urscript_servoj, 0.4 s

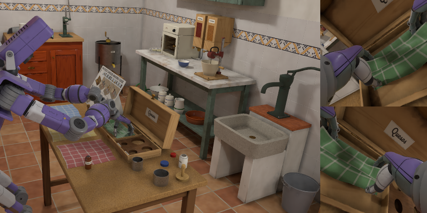R joints 83 20 -56 74 28 -71 44, 661 -82 28, 0 0 -100, 100 2 0, 67, tips 15 5 124, 21 88 125, 4 86 126, -13 87 122. L joints 82 21 -54 76 27 -72 44, 659 98 28, 0 0 -100, -100 -2 0, 67, tips 15 -5 124, 21 -87 125, 4 -88 125, -12 -88 122. Torso joints 411. Base. Camera -63 -1680 877, 48 80 -35, 87 -49 8
servoj([1.4563, 0.3410, -0.9786, 1.2993, 0.4906, -1.2381, 0.7599]) # right
rq_move(76) # right
set_thumb([0.015, 0.005, 0.124]) # right
set_index([0.021, 0.088, 0.125]) # right
set_middle([0.004, 0.086, 0.126]) # right
set_ring([-0.013, 0.087, 0.122]) # right
servoj([1.4322, 0.3669, -0.9470, 1.3324, 0.4698, -1.2597, 0.7716]) # left
rq_move(76) # left
set_thumb([0.015, -0.005, 0.124]) # left
set_index([0.021, -0.087, 0.125]) # left
set_middle([0.004, -0.088, 0.125]) # left
set_ring([-0.012, -0.088, 0.122]) # left
set_torso([0.411])
set_base([0.000, 0.000, 0.0000])

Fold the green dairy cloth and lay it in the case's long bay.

servoj([1.4504, 0.3470, -0.9784, 1.3165, 0.4881, -1.2448, 0.7659]) # right
rq_move(72) # right
set_thumb([0.015, 0.004, 0.124]) # right
set_index([0.021, 0.089, 0.125]) # right
set_middle([0.004, 0.089, 0.125]) # right
set_ring([-0.013, 0.089, 0.122]) # right
servoj([1.4260, 0.3731, -0.9465, 1.3494, 0.4677, -1.2661, 0.7774]) # left
rq_move(74) # left
set_thumb([0.015, -0.004, 0.124]) # left
set_index([0.021, -0.088, 0.125]) # left
set_middle([0.004, -0.089, 0.125]) # left
set_ring([-0.012, -0.089, 0.121]) # left
